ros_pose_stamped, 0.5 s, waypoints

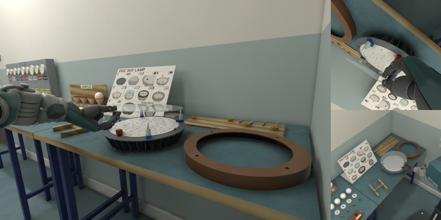R 487 -30 152, 92 21 31, 31 7 -95, 1, tips 17 59 120, 23 74 125, 6 75 124, -10 43 56, -22 41 51. Base. Camera 269 -568 249, 59 78 -21, 79 -62 -5
pose: {position: {x: 0.4866, y: -0.0299, z: 0.1522}, orientation: {x: -0.458, y: 0.365, z: -0.504, w: 0.635}}
gripper: {position: 0.0005}
thumb: {thumb_x: 0.0169, thumb_y: 0.0589, thumb_z: 0.1203}
index: {index_x: 0.0226, index_y: 0.0740, index_z: 0.1250}
middle: {middle_x: 0.0059, middle_y: 0.0749, middle_z: 0.1243}
ring: {ring_x: -0.0100, ring_y: 0.0427, ring_z: 0.0559}
little: {little_x: -0.0218, little_y: 0.0414, little_z: 0.0511}
base: {forward: 0.0000, left: 0.0000, turn_left: 0.000}

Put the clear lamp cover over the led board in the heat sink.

pose: {position: {x: 0.4925, y: -0.0311, z: 0.1470}, orientation: {x: -0.507, y: 0.406, z: -0.472, w: 0.596}}
gripper: {position: 0.0000}
thumb: {thumb_x: 0.0229, thumb_y: 0.0915, thumb_z: 0.0950}
index: {index_x: 0.0218, index_y: 0.0560, index_z: 0.1202}
middle: {middle_x: 0.0051, middle_y: 0.0588, middle_z: 0.1194}
ring: {ring_x: -0.0101, ring_y: 0.0430, ring_z: 0.0558}
little: {little_x: -0.0214, little_y: 0.0414, little_z: 0.0511}
base: {forward: 0.0001, left: -0.0001, turn_left: 0.000}
